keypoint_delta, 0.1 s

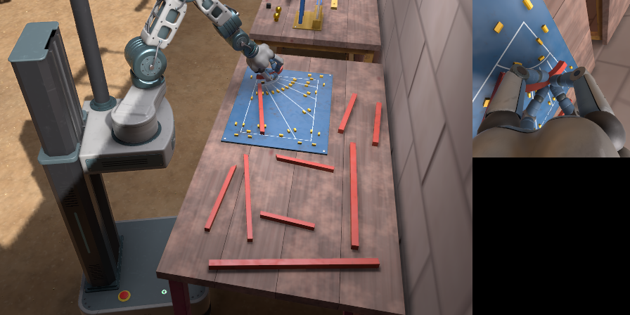R 151 907 1547, 57 72 39, 82 -49 -31, 9, tips 0 -19 155, 9 0 151, 0 9 151, -19 0 155. Base. Camera 980, 0 66 75, 100 0 0

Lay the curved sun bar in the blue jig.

R497506517510496496494505501t500517491i484500490m500484490r526499484 B500500500
